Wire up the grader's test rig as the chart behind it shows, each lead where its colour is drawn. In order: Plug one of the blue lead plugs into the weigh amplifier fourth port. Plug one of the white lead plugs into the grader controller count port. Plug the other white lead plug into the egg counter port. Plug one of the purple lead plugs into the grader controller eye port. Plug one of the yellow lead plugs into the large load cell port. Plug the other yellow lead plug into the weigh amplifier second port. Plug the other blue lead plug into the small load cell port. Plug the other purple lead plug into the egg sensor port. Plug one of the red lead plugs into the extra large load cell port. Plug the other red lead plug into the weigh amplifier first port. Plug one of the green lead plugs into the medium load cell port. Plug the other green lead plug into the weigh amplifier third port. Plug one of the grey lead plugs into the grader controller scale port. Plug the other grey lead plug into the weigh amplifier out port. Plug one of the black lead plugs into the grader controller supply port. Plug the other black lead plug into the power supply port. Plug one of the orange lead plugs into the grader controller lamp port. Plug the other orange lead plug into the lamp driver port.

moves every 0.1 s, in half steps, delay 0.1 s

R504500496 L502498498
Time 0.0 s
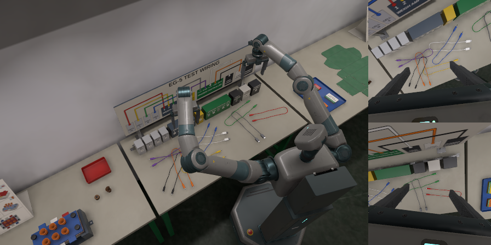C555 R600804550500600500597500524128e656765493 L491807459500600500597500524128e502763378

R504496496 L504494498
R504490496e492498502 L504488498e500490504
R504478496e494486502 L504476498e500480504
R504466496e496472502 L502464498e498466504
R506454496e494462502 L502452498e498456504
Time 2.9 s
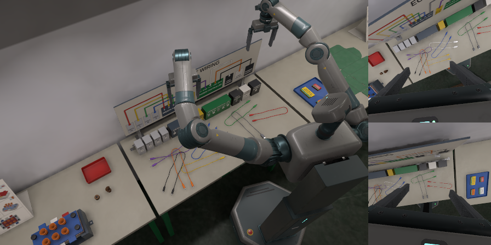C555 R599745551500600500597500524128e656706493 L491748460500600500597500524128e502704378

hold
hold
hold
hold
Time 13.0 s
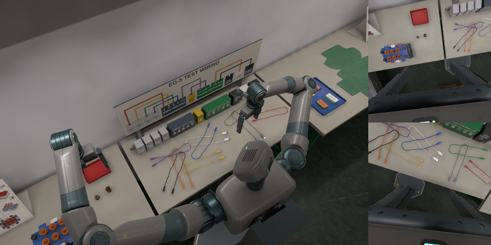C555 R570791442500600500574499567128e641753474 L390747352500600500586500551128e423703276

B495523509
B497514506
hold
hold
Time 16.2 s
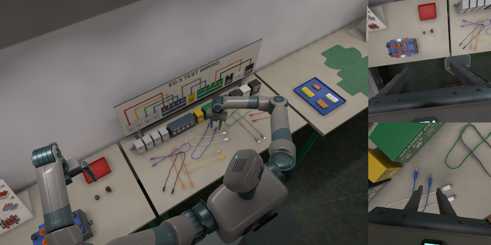C555 R540867492500600500594499466044e622787473 L384746342500600500585500553128e419703268

R502500500
hold
R504508504500500500482
R506526512
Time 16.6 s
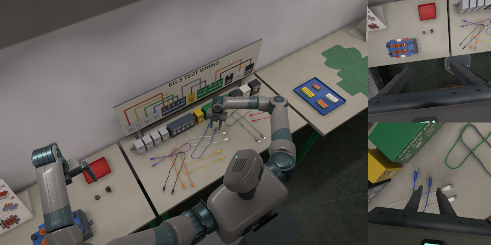C555 R540867492500600500594500466029e622787473 L384746342500600500585500553128e419703268

R510542516500498500489
R510550516e492518498
R508546512
R504538506
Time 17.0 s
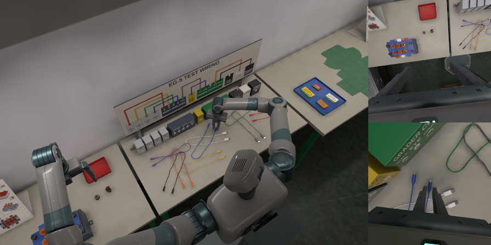C555 R541875495501600500594499467018e621790472 L384746342500600500585500553128e419703268

R504528502
hold
R502506500
hold
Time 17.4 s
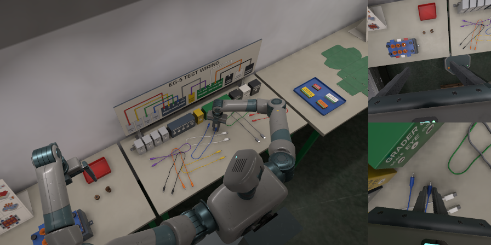C555 R541878495500600500594500467018e621792472 L384746342500600500585500553128e419703268

hold
hold
R502498498500500500482
hold
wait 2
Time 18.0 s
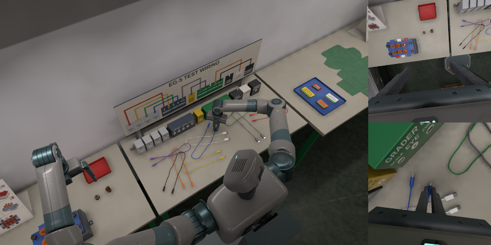C555 R541878495501600500594499467011e621792472 L384746342500600500585500553128e419703268

R502486500500498500500
R502464500500496500500
R498432498500486500500
R492402496500470500500
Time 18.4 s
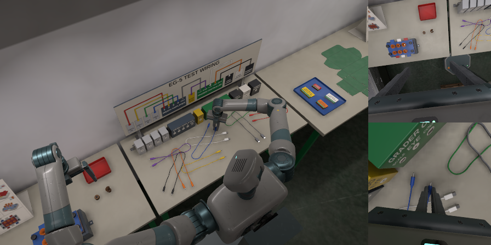C555 R541874496500600500595500469011e621790472 L384746342500600500585500553128e419703268

R468398487500454500500
R433416476500444500500e446460517
R399448464500442500500e408476518
R379474457500444500500e386488515
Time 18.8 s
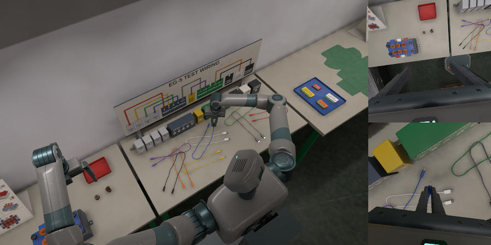C555 R532860493500600500600500497011e615783475 L384746342500600500585500553128e419703268

R369490457500446500500
R369498457500448500500
R377510465500448502500
R390528479500448502500
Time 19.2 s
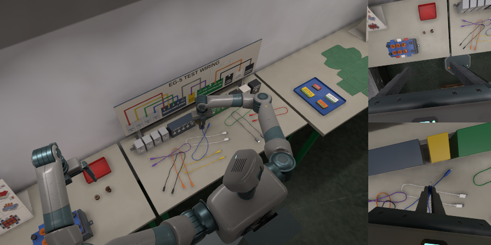C555 R510859486501600500596499527011e594784476 L383746342500600500585500553128e419703268

R414544498500452502500
R442550513502460502500
R466542517502472502500
hold
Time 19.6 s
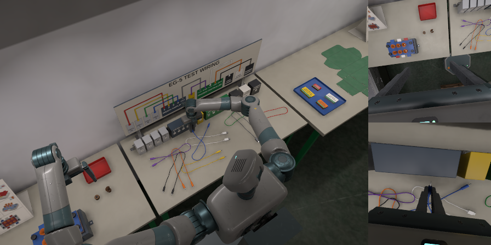C555 R498867487500600500587500550011e582788474 L383746342500600500585500553128e419703268

hold
hold
R502498500500500500500
hold
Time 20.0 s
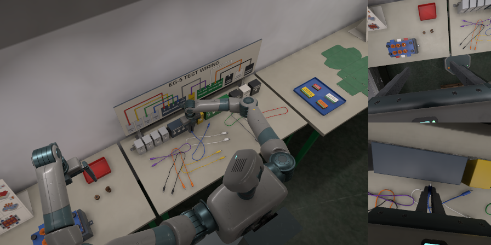C555 R497868487500600500585500552011e581788474 L384746342500600500585500553128e419703268

hold
R500498506
R498500512
R494500516
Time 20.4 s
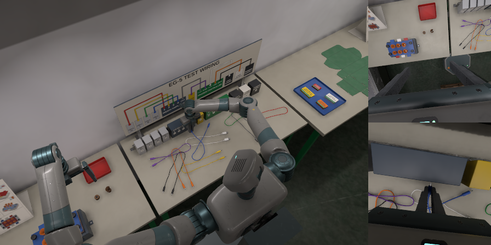C555 R497868488500600500585500552011e580788473 L383746342500600500585500553128e419703268

R494500516
R492498514
R494498514
R494498514
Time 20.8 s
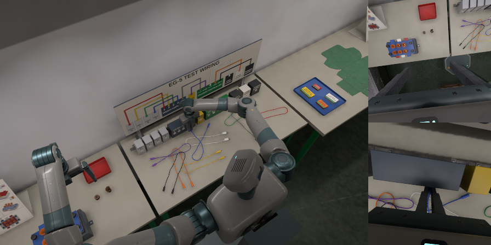C555 R496868491501600500585500552011e578788473 L384746342500600500585500553128e419703268

R492498518
R492500518e480492498
R492500518e480492498
R492500518
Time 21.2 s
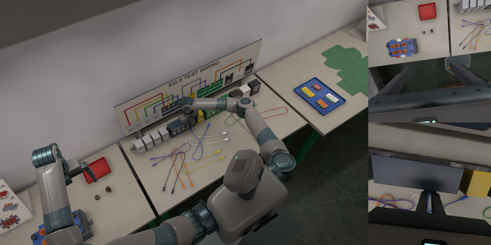C555 R495868492501600499585500552011e576788473 L384746342500600500585500553128e419703268

R490500520
R492500518
hold
hold
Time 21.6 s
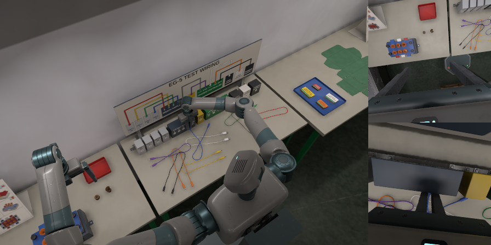C555 R494868493501600499585499552011e574787472 L384746342500600500585500553128e419703269

hold
R500500506
R504500498
hold
R504500496
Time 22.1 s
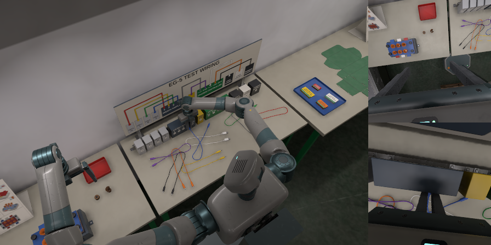C555 R494868493501600500585499552011e575787473 L383746342500600500585500553128e419703269

hold
hold
hold
hold
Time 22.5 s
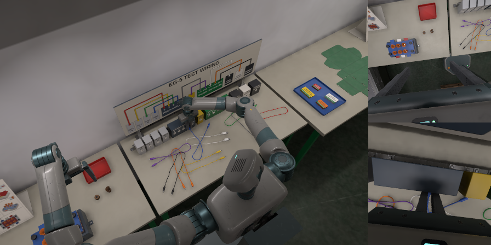C555 R494868493500600500585500552011e576787473 L383746342500600500585500553128e419703268

R504500498500500500510
hold
hold
hold
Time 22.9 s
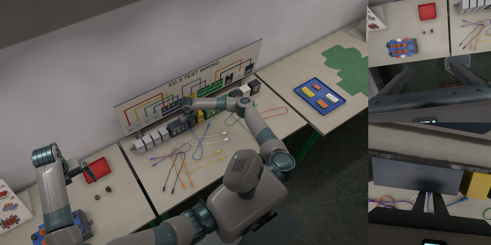C555 R494868493500600501585500552021e576787473 L384746342500600500585500553128e419703268

hold
R502498498
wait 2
R506476492
R514454482500502500503
R541442461500510500500
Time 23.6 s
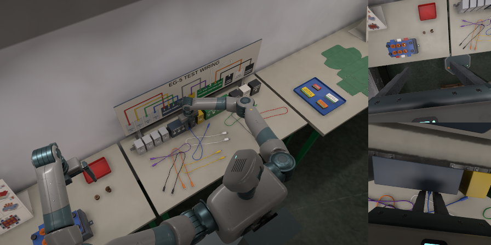C555 R495866492500600501586499552024e577786473 L383746342500600500585500553128e419703268

R569448442500526500504
R601464448498556500500e606490514
R621480469498586500505e618494511
R632492489498606500500
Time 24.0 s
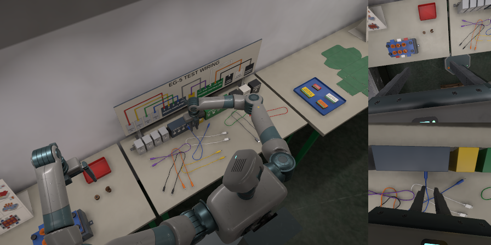C555 R508859485500600501596500529033e593784476 L384746342500600500585500553128e419703268

R636498501498616500505
R636500505498620500500
R634500507498620500505
R632502507498620500500e618498481
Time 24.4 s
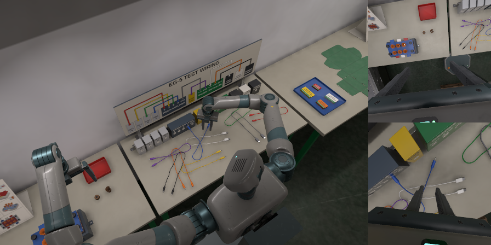C555 R530859485500600500593500463043e614785475 L384746342500600500585500553128e419703268

R626504507500618500504
R608516505500612500500
R586530502500604500500
R556540503498588500500
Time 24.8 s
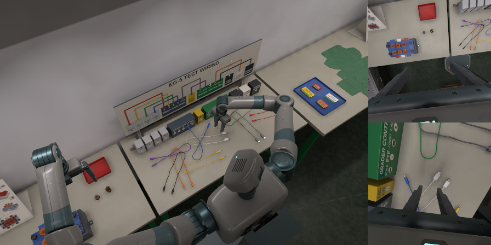C555 R548861486500600500552500414047e632785470 L384746342500600500585500553128e419703268

R534542501500570500500
R514530500500544500500
R508516498500522498503
hold
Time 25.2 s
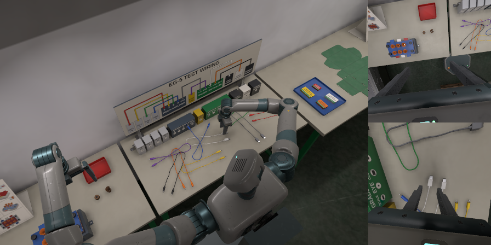C555 R552867486500600500523500403048e635788469 L384746342500600500585500553128e419703268

hold
R502500498
hold
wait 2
R508516500500500502481
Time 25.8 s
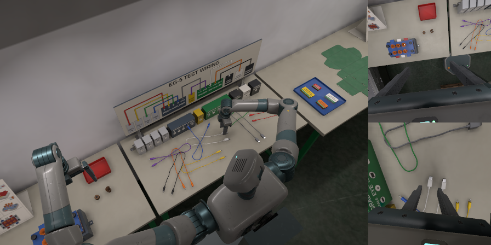C555 R552867486501600500522500402050e635788469 L384746342500600500585500553128e419703268

R512534502500500502474
R516548502
R512550502e496514498
R510544502e496514498
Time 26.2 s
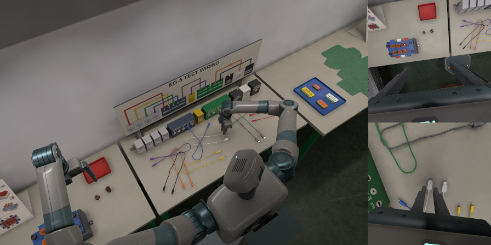C555 R554874487500600499522499402024e636791468 L384746342500600500585500553128e419703268

R504534500e494510500
hold
R502508498
hold
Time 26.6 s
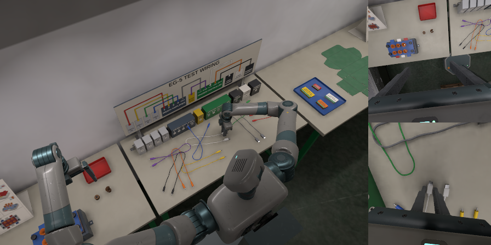C555 R554878487500600500522500402024e635792468 L384746342500600500585500553128e419703268

hold
hold
R502498500500500500476
hold
hold
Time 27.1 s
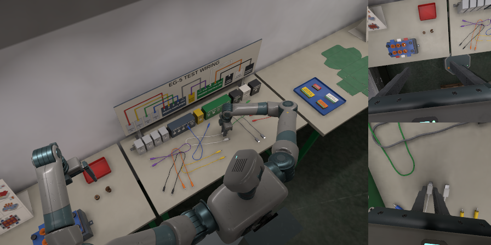C555 R555878487500600500522500402016e635792468 L384746342500600500585500553128e419703268

hold
R500496498500498500500
R500478498500494500500
R500456498500484500500
R502428500500458500500
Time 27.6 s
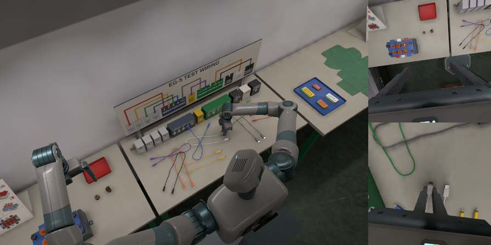C555 R554877487500600500524500403016e636791468 L384746342500600500585500553128e419703268

R502412504500430500500
R504416520500408500500
R505430538500398500500
R505452562500394500500e484468512
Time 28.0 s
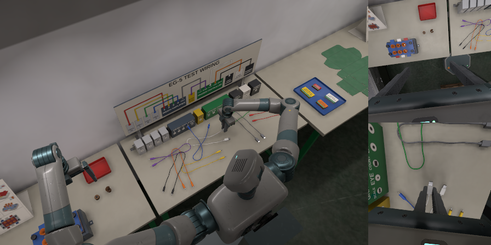C555 R554864489500600500559500419016e637785469 L384746342500600500585500553128e419703268

R506470584500392500500e480474512
R506486596500392500500e470482513
R508496602502392500500e466490513
R506506598502396500500
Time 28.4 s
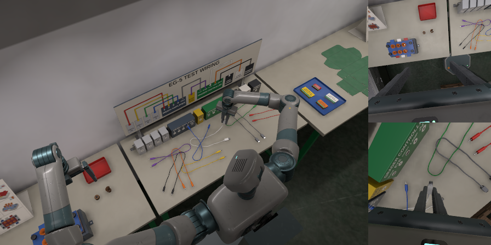C555 R555859502500600499595500467016e633781471 L384746342500600500585500553128e419703268

R502516588502400500500
R496528574502408500500
R491538562502414500500
R489540546502428500500
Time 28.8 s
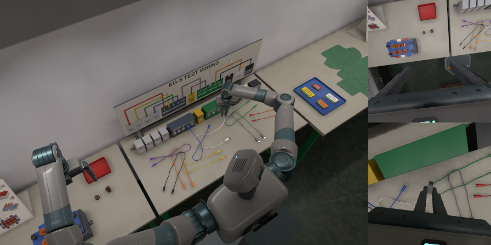C555 R555862517500600499598500522016e626783473 L384746342500600500585500553128e419703268

R489536534502442500500
R494524520502464500500
hold
hold
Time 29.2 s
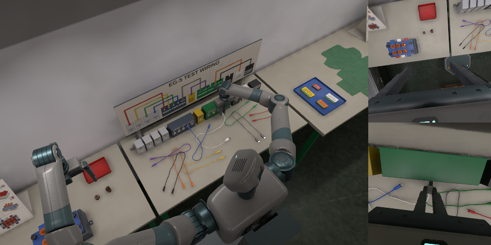C555 R553868522500600500586500551016e621785473 L384746342500600500585500553128e419703268

R502498498502498500500
hold
R502498498
hold
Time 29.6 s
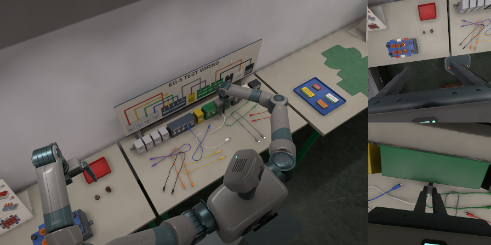C555 R553868522500600500585499552016e621785473 L384746342500600500585500553128e419703268

R500498502
R496498508
R494498514
R492498516
R492498516
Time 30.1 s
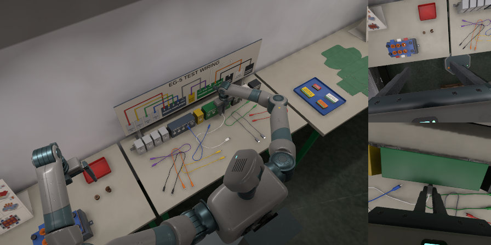C555 R552868524500600500585500552016e619785474 L384746342500600500585500553128e419703268

R492498514
R492498516
R490498518e474494505
R490498518
